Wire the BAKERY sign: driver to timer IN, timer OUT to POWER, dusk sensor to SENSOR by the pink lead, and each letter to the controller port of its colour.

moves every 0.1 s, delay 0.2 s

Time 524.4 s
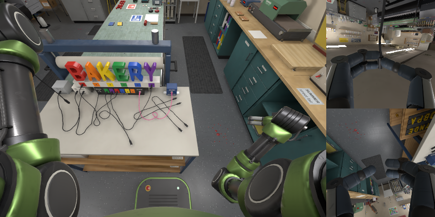C555 R625649331488586549402481510018t500482630i512517630m488517630e573657260 L365462348434521572426500432002t500509625i512490630m488490630e412536325 E500555

hold
hold
hold
hold
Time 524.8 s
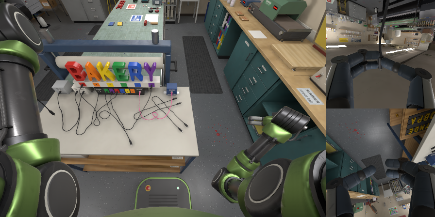C555 R625649331488586549402481510018t500482630i512517630m488517630e573657260 L365462348434521572426500432002t500509625i512490630m488490630e412536325 E500555

L501512499500496500500
L501526499500491500500
L501539500500486500500
L501546501500483500500
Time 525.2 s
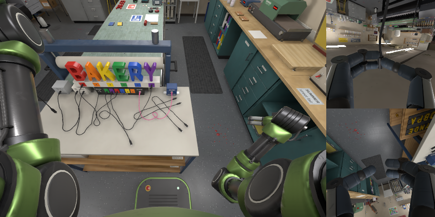C555 R625648331488586549402481510018t500482630i512517630m488517630e573657260 L365463348433521571428500431002t500509625i512490630m488490630e412536326 E500555

L501549501499482500500
L501550501499482500500
L500550500500482500500
L501548499500482500500
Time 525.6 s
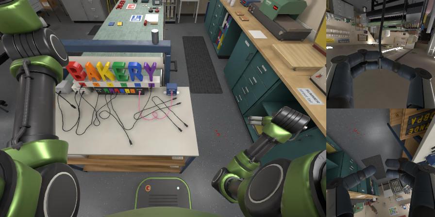C555 R624649331488587549402481510018t500482630i512517630m488517630e573657260 L365478348421521558441500420002t500509625i512490630m488490630e418550331 E500555

L508542496500485500500
L517534491500489500500
L530522484500495500500
L540513478500500500500
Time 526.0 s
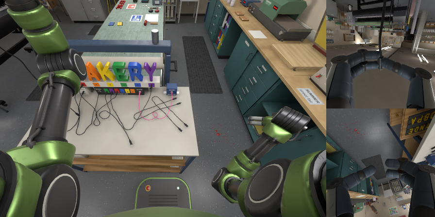C555 R625648331488587549402481510018t500482630i512517630m488517630e573657260 L366492348412521543456500410002t500509625i512490630m488490630e423565334 E500555

L547506474500504499500
L549503472500506499500
L549502472500506499500
L548502473500506500500
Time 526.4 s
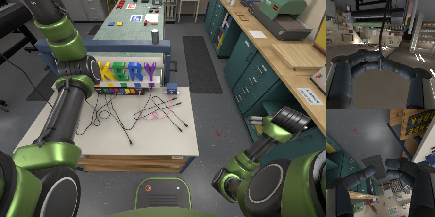C555 R625649331488587549402481510018t500482630i512517630m488517630e573657260 L376497343412520542457500410002t500509625i512490630m488490630e433571336 E500555

L547503474500507500500
L547503474500507500500
L546503474500508500500
L545502473500508500500
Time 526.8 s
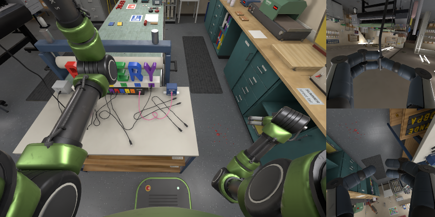C555 R624649331488587549402481510018t500482630i512517630m488517630e573657260 L394498334415520549450500414002t500509625i512490630m488490630e448571338 E500555

L544502474500509500500
L544502474500509499500
L543502475500510499500
L542503475500511500500
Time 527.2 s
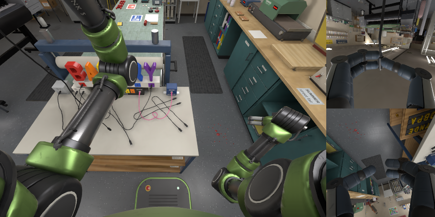C555 R624649331488587549402481510018t500482630i512517630m488517630e573657260 L407499327420520556443500418002t500509625i512490630m488490630e466569336 E500555

L541504475500511500500
L537506476500510500500
L520511481500505500500
L500516487500499500500
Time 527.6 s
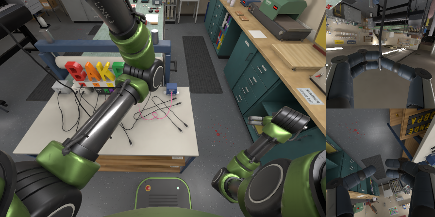C555 R624649331488587549402481510018t500482630i512517630m488517630e572657260 L422500319428520566432500426002t500509625i512490630m488490630e488566329 E500555

L479519496500493500500
L466519503499490499500
L460517507499488499500
L459516507500488499500
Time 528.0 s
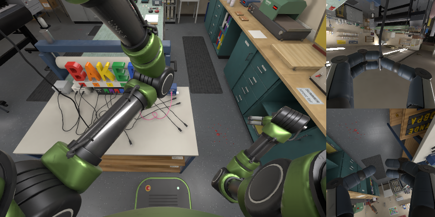C555 R624649331488586549402481510018t500482630i512517630m488517630e572657260 L423504316427520566433500426002t500509625i512490630m488490630e495569325 E500555

L459514506500488500500
L458515506500488500500
L456516506500489500500
L455520507500489500500
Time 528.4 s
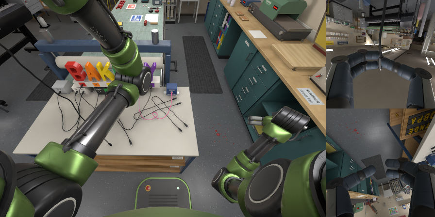C555 R624649331488586549402481510018t500482630i512517630m488517630e573657260 L411510318419521555443500418002t500509625i512490630m488490630e478576333 E500555

L456525507500490500500
L458530507500491500500
L459537506500491500500
L459543506500492499500
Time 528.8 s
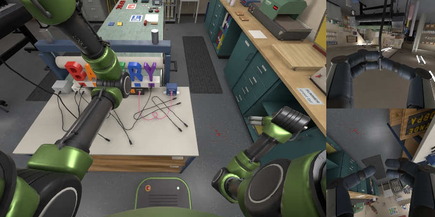C555 R624649331488586549402481510018t500482630i512517630m488517630e573657260 L397516321413521545454499411002t500509625i512490630m488490630e458585335 E500555

L459550508499492497500
L461556510498493494500
L473563515496497489500
L488568521494502485500
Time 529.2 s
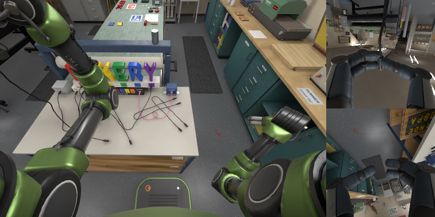C555 R624649331488586549402481510018t500482630i512517630m488517630e573657260 L384530323410522537462500408002t500509625i512490630m488490630e442601331 E500555

L505570526492506483500
L517571529490508483500
L524571531488510488500
L526571532487512492500
